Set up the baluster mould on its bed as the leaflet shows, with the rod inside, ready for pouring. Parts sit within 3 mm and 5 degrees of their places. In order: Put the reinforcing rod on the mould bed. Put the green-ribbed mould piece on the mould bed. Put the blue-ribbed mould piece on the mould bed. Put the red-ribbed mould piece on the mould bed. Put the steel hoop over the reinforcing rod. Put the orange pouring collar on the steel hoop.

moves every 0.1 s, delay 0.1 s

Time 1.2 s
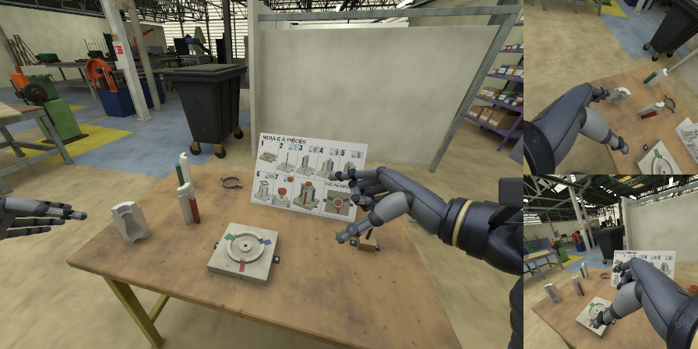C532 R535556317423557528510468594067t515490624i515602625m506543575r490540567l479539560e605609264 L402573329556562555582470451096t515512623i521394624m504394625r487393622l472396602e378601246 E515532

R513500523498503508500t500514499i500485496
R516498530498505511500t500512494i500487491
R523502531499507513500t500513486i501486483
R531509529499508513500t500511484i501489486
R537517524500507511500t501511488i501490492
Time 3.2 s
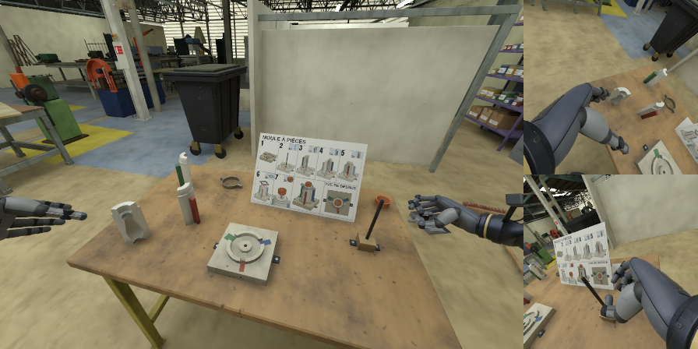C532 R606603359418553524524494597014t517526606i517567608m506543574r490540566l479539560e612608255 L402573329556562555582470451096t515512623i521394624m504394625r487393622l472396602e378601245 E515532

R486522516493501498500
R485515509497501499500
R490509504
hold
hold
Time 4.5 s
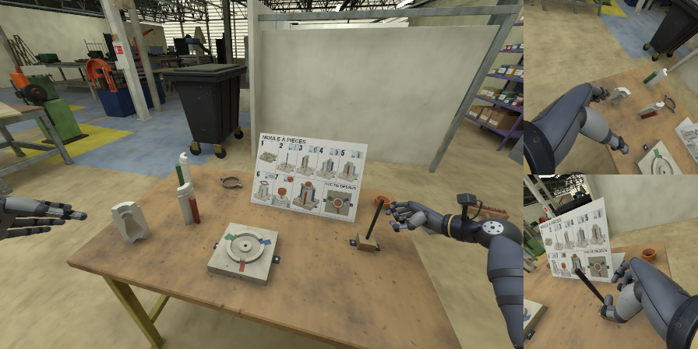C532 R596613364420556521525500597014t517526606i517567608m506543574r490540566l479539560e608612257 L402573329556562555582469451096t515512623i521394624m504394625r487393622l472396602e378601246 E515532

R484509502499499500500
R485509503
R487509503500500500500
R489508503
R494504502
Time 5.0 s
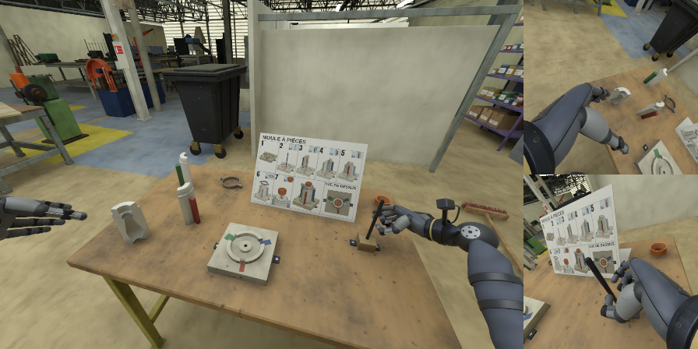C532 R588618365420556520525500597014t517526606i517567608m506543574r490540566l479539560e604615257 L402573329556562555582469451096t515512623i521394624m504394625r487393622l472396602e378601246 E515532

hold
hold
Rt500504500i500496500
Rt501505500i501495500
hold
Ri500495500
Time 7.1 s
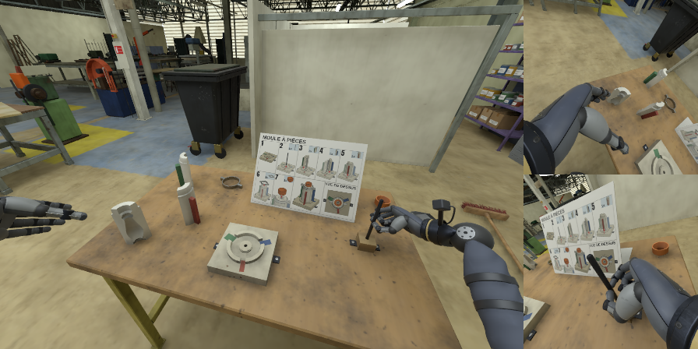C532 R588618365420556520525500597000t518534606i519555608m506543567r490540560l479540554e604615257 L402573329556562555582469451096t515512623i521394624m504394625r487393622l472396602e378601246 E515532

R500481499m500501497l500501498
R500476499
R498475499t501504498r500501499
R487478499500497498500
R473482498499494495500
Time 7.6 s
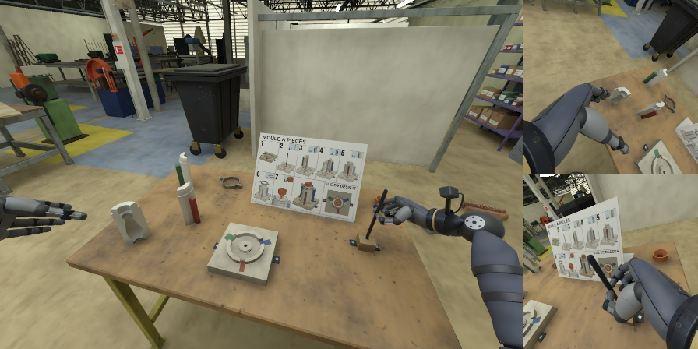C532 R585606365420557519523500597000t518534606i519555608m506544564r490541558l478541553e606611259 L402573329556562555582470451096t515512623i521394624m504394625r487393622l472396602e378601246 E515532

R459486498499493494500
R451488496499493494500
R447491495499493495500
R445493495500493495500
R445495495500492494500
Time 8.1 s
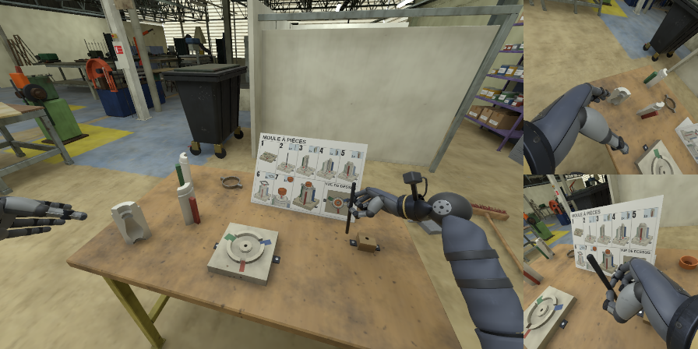C532 R559601363425566508510500599000t518535606i519555608m506544564r490541558l478541552e601611265 L402573329556562555582470451096t515512623i521394624m504394625r487393622l472396602e378601246 E515532

R445496495499492494500
R445496495500493495500
R445497495500494495500
R446498495500493495500
R445498495501493495500e482492518
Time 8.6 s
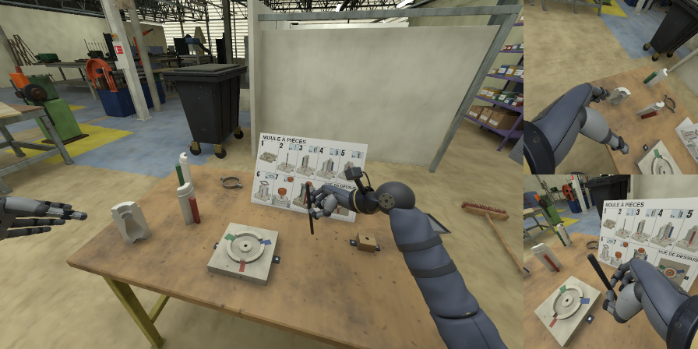C532 R529600359432574498497500600000t518534606i519555608m506544564r490541558l478541552e590610274 L402573329556562555582470451096t515512623i521394624m504394625r487393622l472396602e378601246 E515532

R445499495501493494500e491483519
R446500495501493494500e490480521
R446501495501493495500e480485520
R446502495501493495500
R450503495501494495500
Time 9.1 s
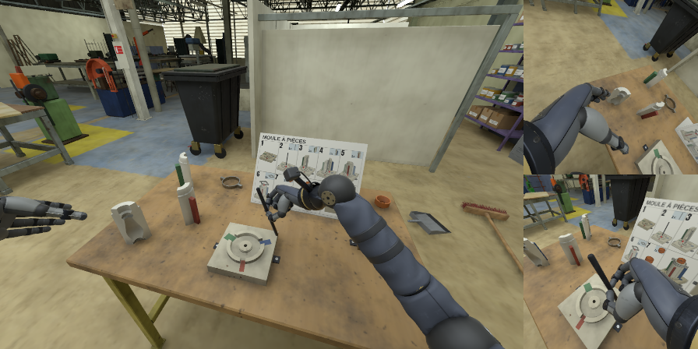C532 R499601356441581491483499599000t518534606i519555608m506544564r490541558l478541552e580602285 L402573329556562555582470451096t515512623i521394624m504394625r487393622l472396602e378601246 E515532

R455505496501494495500
R463506496501494495500e478490511
R471506497501495496500e489485511
R481507498501497498500e496487508
R490508499501498499500e500492504
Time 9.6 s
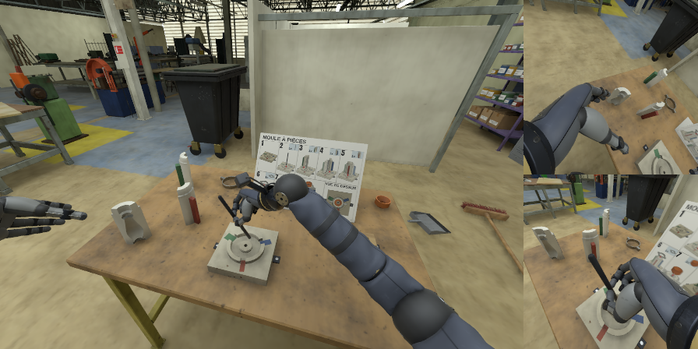C532 R481605354449585487473499596000t518534606i519555608m506544564r490541558l478541552e570596291 L402573329556562555582469451096t515512623i521394624m504394625r487393622l472396602e378601246 E515532

R496508499e502497501
R500507500e504498500
R501507500500500500500
R501507500
R500508499
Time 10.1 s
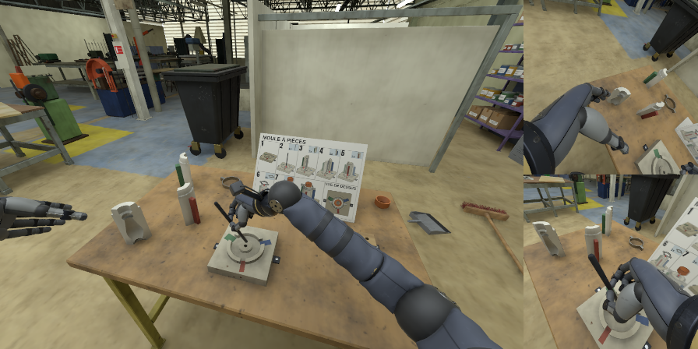C532 R480609354450586487472499596000t518534606i519555608m506544564r490541558l478541552e571596291 L402574329556562555582469451096t515512623i521394624m504394625r487393622l472396602e378602245 E515532

R500507499
R501504500
hold
R500499500
hold
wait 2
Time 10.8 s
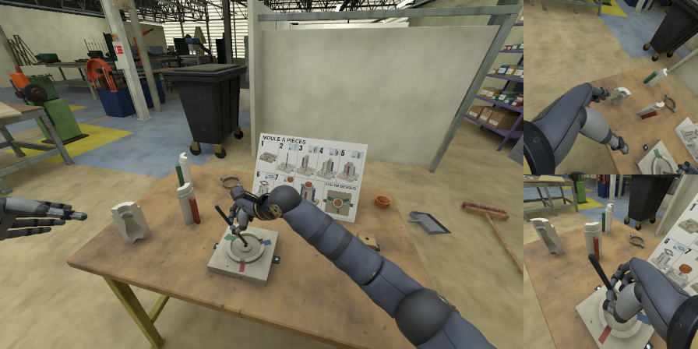C532 R480611354450585487473499596000t518534606i519555608m506544564r490541558l478541552e571597290 L402574329556562555582469451096t515512623i521394624m504394625r487393622l472396602e378602245 E515532

hold
R501500500
R501501500
R501502500
R500502500
R498501500
R497501499
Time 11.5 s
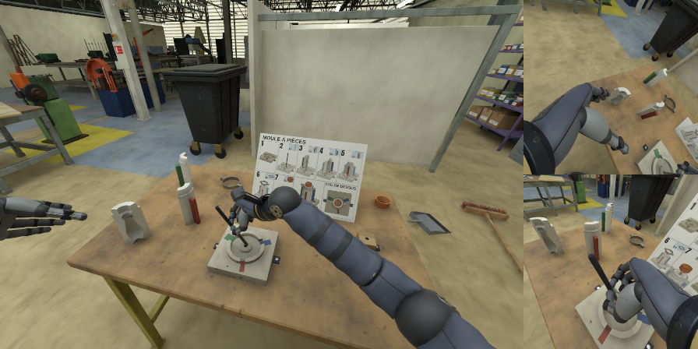C532 R479612355450585487473499596000t518534606i519555608m506544564r490541558l478541552e571597290 L402573329556562555582469451096t515512623i521394624m504394625r487393622l472396602e378602245 E515532

R497501498
R497501498
R497500499
R499501500
R502500501499500503500
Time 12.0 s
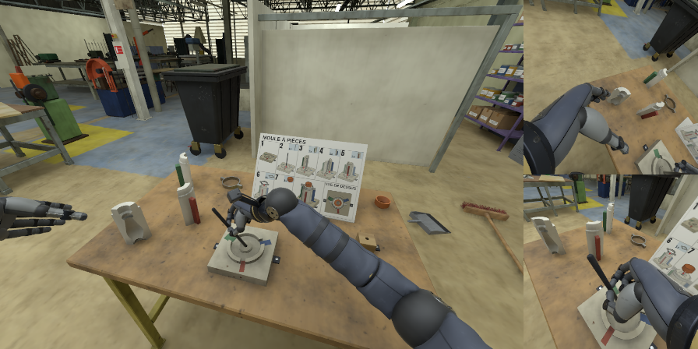C532 R478613354450586487472499596000t518534606i519555608m506544564r490541558l478541552e570598290 L402574329556562555582469451096t515512623i521394624m504394625r487393622l472396602e378602245 E515532

R506499501498500506500
R508499502498500508500
R508499502498500508500
R505499501499500505500
hold
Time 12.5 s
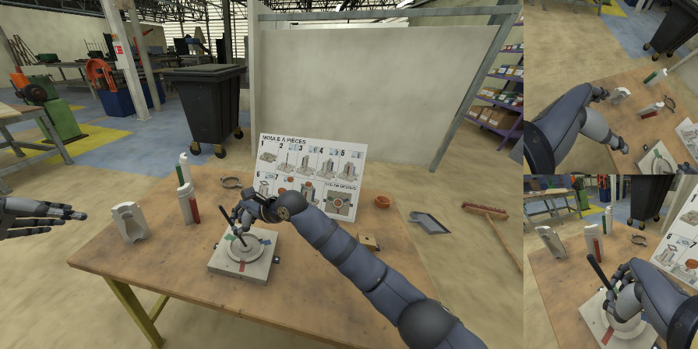C532 R481613355440579484473499596000t518535606i519555608m506544564r490541558l478541552e573601287 L402573329556562555582469451096t515512623i521394624m504394625r487393622l472396602e378602245 E515532

hold
hold
R504500500498499507500
R509500501497499513500
R512501503497500514500
R512502503497500512500
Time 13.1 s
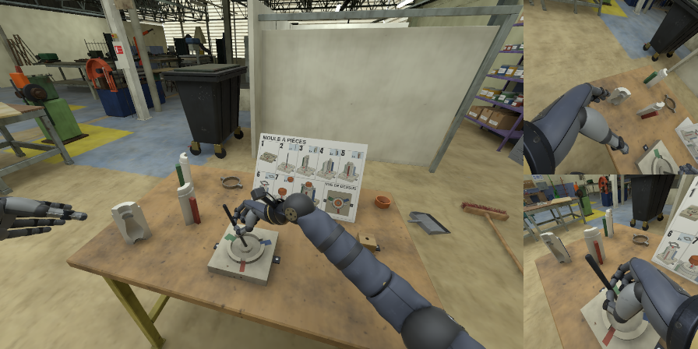C532 R483612355431570481472498596000t518535606i519555608m506544564r490541558l478541552e575606284 L402574329556562555582469451096t515512623i521394624m504394625r487393622l472396602e378602245 E515532

R510504502497500511500
R508506502497500509500
R506508502498500507500
R505508501499500505500
R503507501
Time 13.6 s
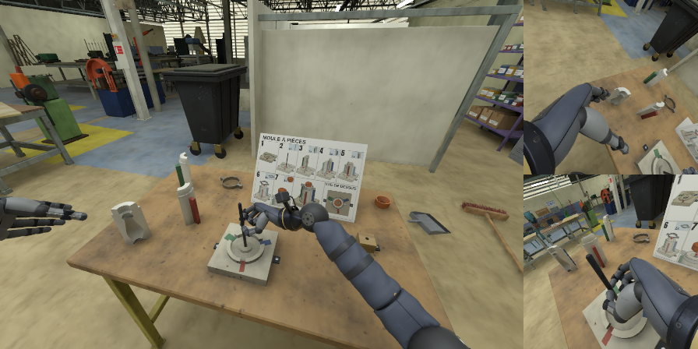C532 R487615356420556478472498596000t518535606i519555608m506544564r490541558l478541552e577611279 L402574329556562555582469451096t515512623i521394624m504394625r487393622l472396602e378602245 E515532

R502506500
hold
hold
R500501500t501502499i500497498r500501500
Rt500501500i500499500
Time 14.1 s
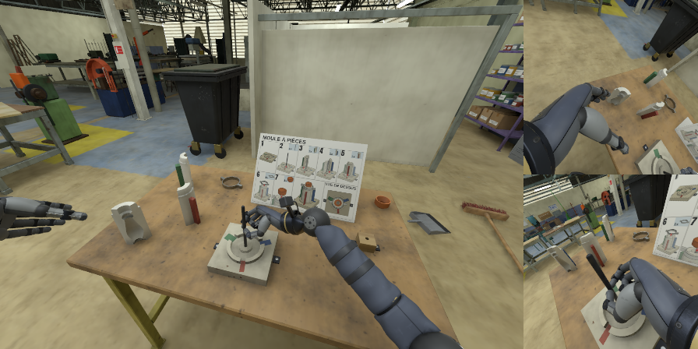C532 R487617356419555478472498596000t518535606i519555608m506544564r490541558l478541552e577612279 L402574329556562555582469451096t515512623i521394624m504394625r487393622l472396602e378602245 E515532

Rt500499500i500501500r500499500
Rt499498500i500502500r500499500
Rt500496500i500503500
Rt500495500i500504500
Rt500493501i499510500m500499504r500500502l500500502
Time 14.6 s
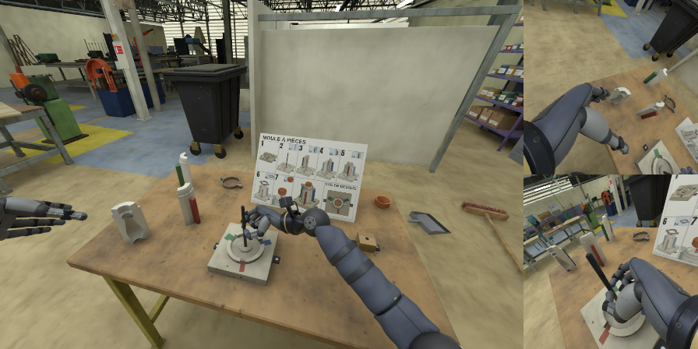C532 R487617356420555478472498596005t518531606i519558608m506544564r490541558l478541552e576612279 L402574329556562555582469451096t515512623i521394624m504394625r487393622l472396602e378602245 E515532

Rt500497500i499508499m500500506r500498503
Rm500500506r500499506l501499505
R500499500m500500506
Rt499500500l500500503
Rr500500502l500500502
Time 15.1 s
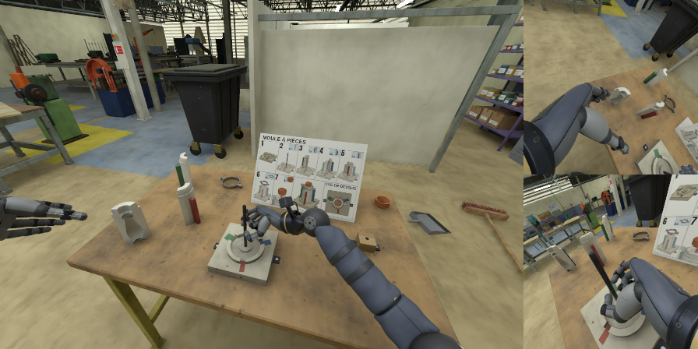C532 R487617356420555478472498596013t518527606i518566608m506544572r490540564l479540557e576611279 L402574329556562555582469451096t515512623i521394624m504394625r487393622l472396602e378602245 E515532

Rm500500501r500500502
hold
Rl500499501
hold
hold
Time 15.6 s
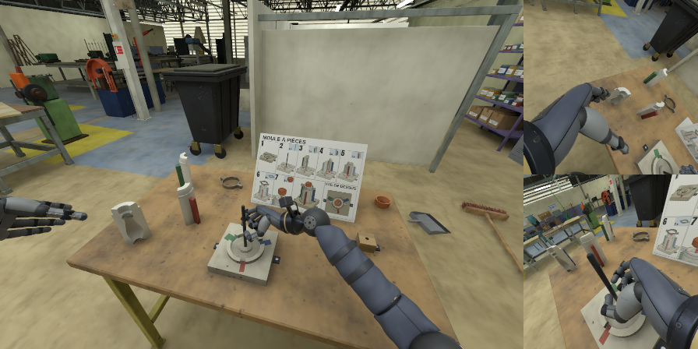C532 R487617356420555478472498596013t517527606i518566608m506544574r490540566l479539559e576611279 L402573329556562555582469451096t515512623i521394624m504394625r487393622l472396602e378602245 E515532

R507495501
R514491503
R518487505
R519482505
R514471504e512486507
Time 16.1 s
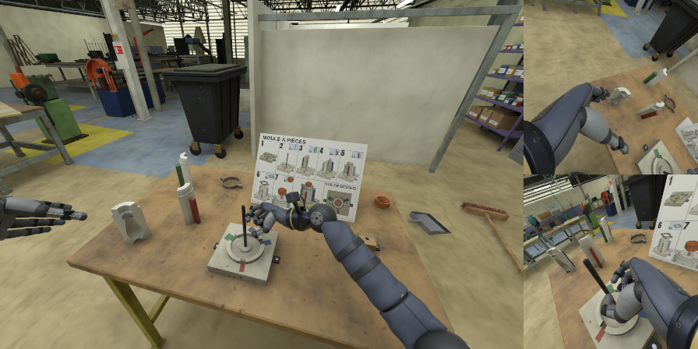C532 R493612358420555478472498596013t517527606i518566608m506544574r490540566l478539560e580609280 L402573329556562555582470451096t515512623i521394624m504394625r487393622l472396602e378602245 E515532

R508459503e510481511
R504456501e506480512
R501459500e504481511
R500468499
R500477499
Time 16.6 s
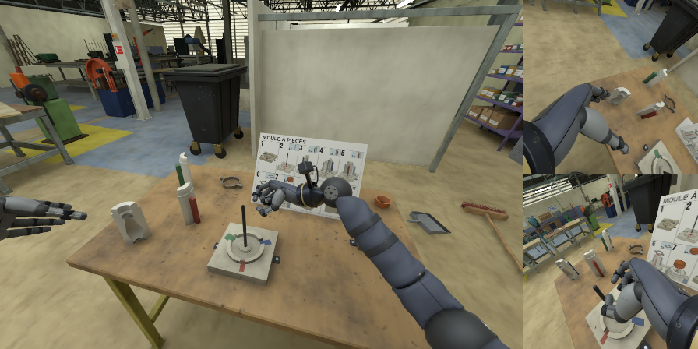C532 R497591359420555478472498596013t517527606i518566608m506544574r490540566l478539560e584599286 L402573329556562555582469451096t515512623i521394624m504394625r487393622l472396602e378601246 E515532

R500488500
hold
hold
hold
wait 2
B506500506
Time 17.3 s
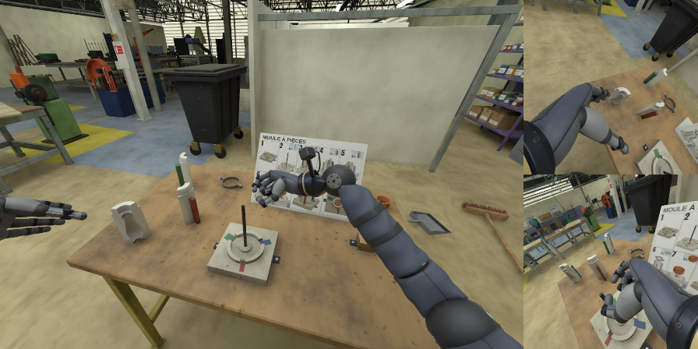C532 R497587359420555478472498596013t517527606i518566608m506544574r490540566l478539560e584597287 L402573329556562555582469451096t515512623i521394624m504394625r487393622l472396602e378601246 E515532

B517500517
B530501530
L500502504 B540501541
R499502504 L499502503 B549502549
B556503556
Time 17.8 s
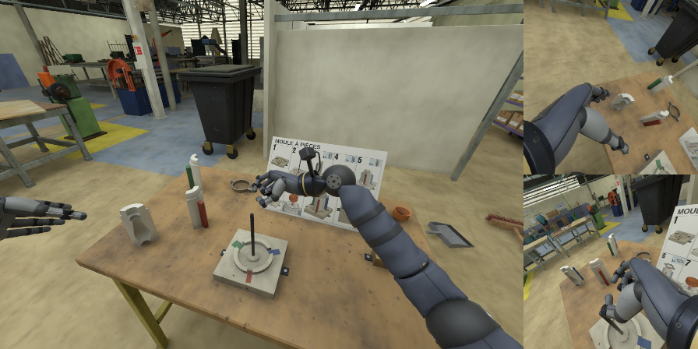C532 R497587359420555478473498596013t517527606i518566608m506544574r490540566l478539560e583597291 L402573329556562555582470451096t515512623i521394624m504394625r487393622l472396602e378602246 E515532

R498500500 L499500500 B561503561
B563504562
B563504563
B561504560
B556503553
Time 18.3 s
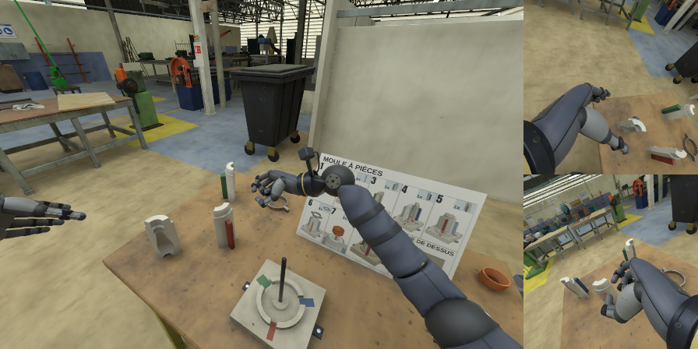C532 R496587359420555478472498596013t517527606i518566608m506544574r490540566l478539560e582597291 L402573329556562555582469451096t515512623i521394624m504394625r487393622l472396602e378601246 E515532

B549502547
B539502538
R501498498 B529501529
L500499497 B517501516
R502498497 L501499498 B506501508
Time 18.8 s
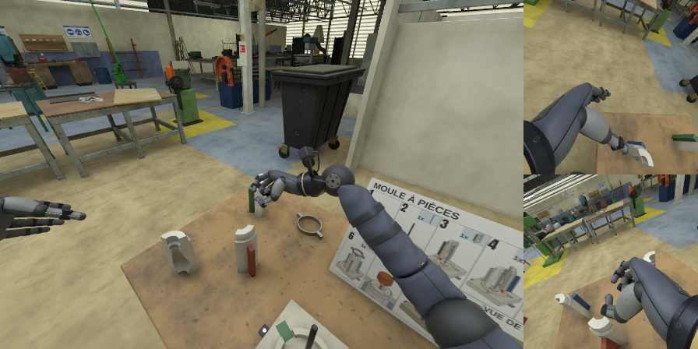C532 R496587359420555478472498596013t517527606i518566608m506544574r490540566l478539560e583597287 L402573329556562555582469451096t515512623i521394624m504394625r487393622l472396602e378601245 E515532

R502499497 B500501513
B499501528
R498500499 L498500498 B500501545
R496501501 L497501500 B500501558
B500501565
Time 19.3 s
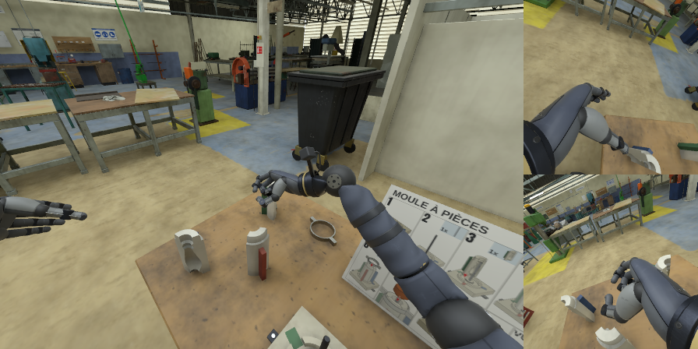C532 R496587359419555478472498596013t517527606i518566608m506544574r490540566l478539560e582597289 L402573329556562555582470451096t515512623i521394624m504394625r487393622l472396602e378602242 E515532

B500501567
L500499498 B500501564
B500501556
B500501544
L502500501 B499501529
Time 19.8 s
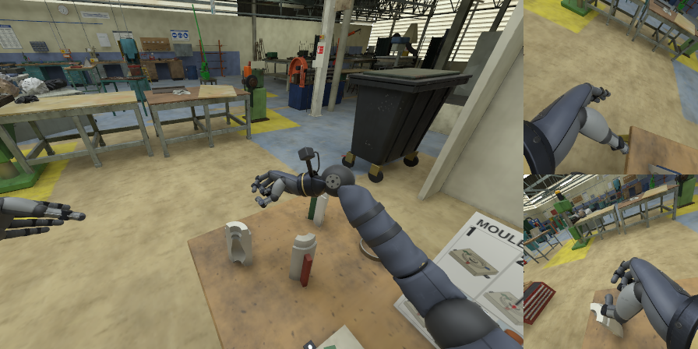C532 R496587359420555478472498596013t517527606i518566608m506544574r490540566l478539560e583597288 L402573329556562555582469451096t515512623i521394624m504394625r487393622l472396602e378602244 E515532

R502499500 B499501513
R503499500 L503499500
R503500500 L502499501
hold
hold
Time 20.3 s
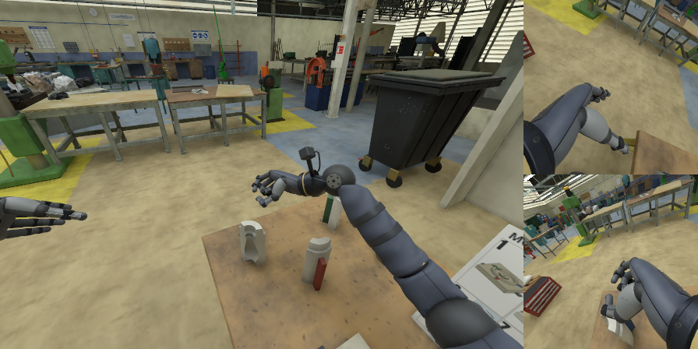C532 R497587359420555478472498596013t517527606i518566608m506544574r490540566l478539560e584597286 L402573329556562555582470451096t515512623i521394624m504394625r487393622l472396602e378601246 E515532

hold
hold
hold
B500500500 E493502
E470508
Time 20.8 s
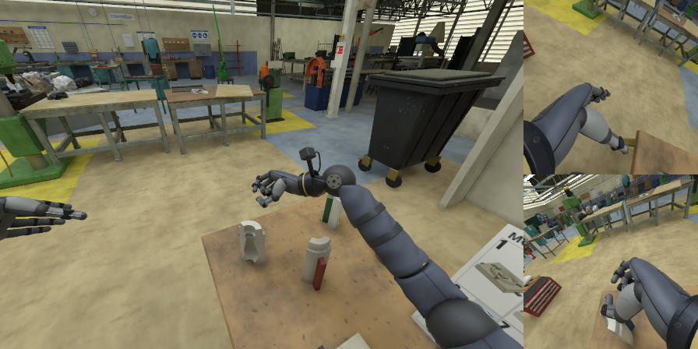C532 R496587359420555478472498596013t517527606i518566608m506544574r490540566l478539560e583597287 L401573328556562555582470451096t515512623i521394624m504394625r487393622l472396602e378601245 E514532

E438517
E409525
E394529
E400527
E427520
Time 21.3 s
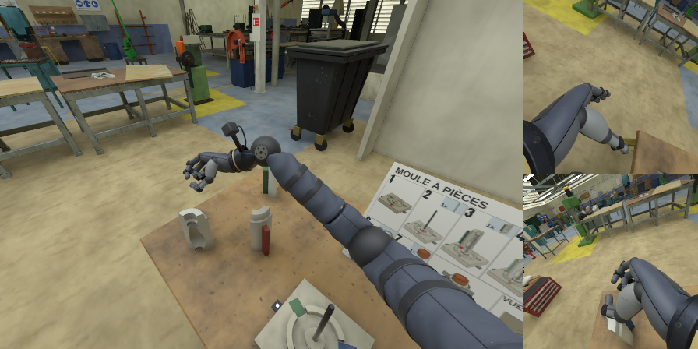C539 R440584345437555446434498575013t517527606i518566608m506544574r490540566l478539560e550595317 L368571277527562574595469491096t515512623i521394624m504394625r487393622l472396602e383599191 E489539

hold
hold
hold
hold
hold
hold
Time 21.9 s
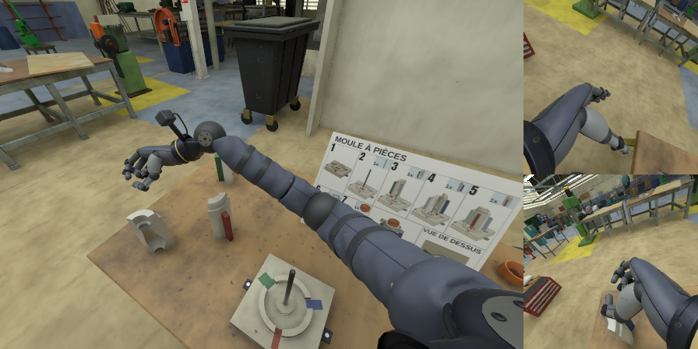C541 R425583335445555437424498565013t517527606i518566608m506544574r490540566l478539560e537594323 L363570258516562577595469505096t515512623i521394624m504394625r487393622l472396602e389598175 E481541

hold
Rt501500501i499501502m500500501
Rt501494509i499509511m499501512
Rt502480517i501524517m498514535
Rt501470516i503532514m498537547
Rt498469508i506528505m501557538
Ri506515500m502545517
Rt497489498i504506499m502528502
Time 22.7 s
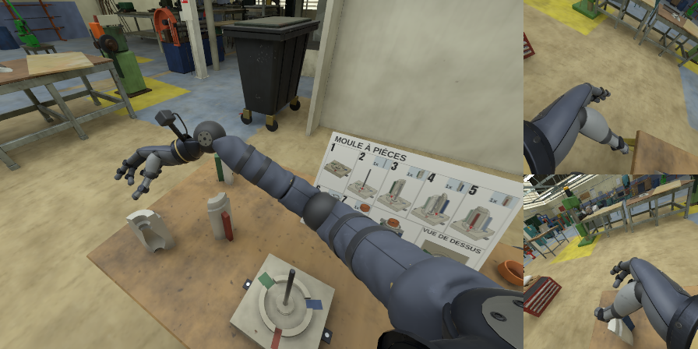C541 R425583335445555437424498565085t517494625i521603625m505587626r490540566l478539560e537594323 L363570258516562577595469505096t515512623i521394624m504394625r487393622l472396602e389598175 E481541

Rm501512499
hold
hold
R505500507503498498500t500508501i500491501m500490500
R510499516506496495500t500512501i500488501m500488500
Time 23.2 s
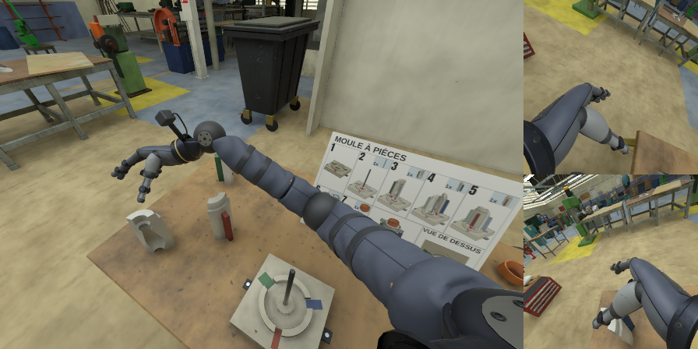C541 R425584335446556437423498564096t515488623i524606624m506606625r490540566l478539560e537593324 L363570258516562577595469505096t515512623i521394624m504394625r487393622l472396602e389598175 E481541

R513498523508494493500t500514501i500487500m500489500
R515498526510492492500t500513500i500489500m500488500
R517498528513491492500t499513500i500488500m500488500
R518498528514490492500t499513500i500487500m500488500
R517498528514490492500t500512500i500488500m500488500
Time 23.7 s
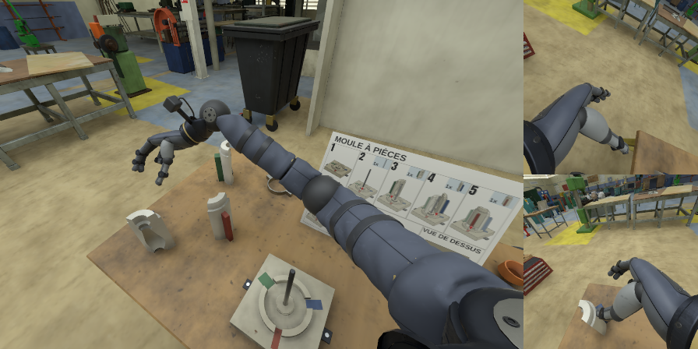C541 R434584349463574444415497553061t515509624i523585625m506585625r490540566l478539560e536580329 L363570258516562577595469505096t515512623i521394624m504394625r487393622l472396602e389598175 E481541

R517498528514491492500t500511500i500489500m500488500
R517498527515491492500t500508500i500495500m500495500
R517498526515490493500t500502500i500496500m500495500
R516499526515490494500t500502500
R516499526516491494500i500497500
